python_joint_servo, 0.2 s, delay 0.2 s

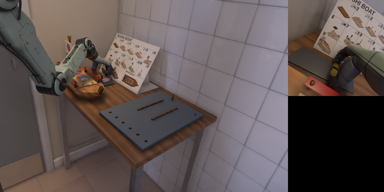R joints -59 26 86 -21 -77 42, 467 553 872, 1 13 -99, 95 31 5, 63, tips 19 15 149, 31 97 150, 8 98 150, -13 49 79. Torso joints 640. Base. Camera 230 -644 1372, 38 80 -46, 92 -37 10
arm.servo_j([-1.038, 0.447, 1.495, -0.366, -1.340, 0.735])
arm.gripper.move(0.063)
arm.move_thumb(0.019, 0.015, 0.149)
arm.move_index(0.031, 0.097, 0.150)
arm.move_middle(0.008, 0.098, 0.150)
arm.move_ring(-0.013, 0.049, 0.079)
torso.move(0.640)
base.move(0.000, 0.000, 0.000)

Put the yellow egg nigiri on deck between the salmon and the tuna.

arm.gripper.move(0.038)
arm.move_thumb(0.020, 0.024, 0.149)
arm.move_index(0.031, 0.092, 0.150)
arm.move_middle(0.008, 0.093, 0.150)
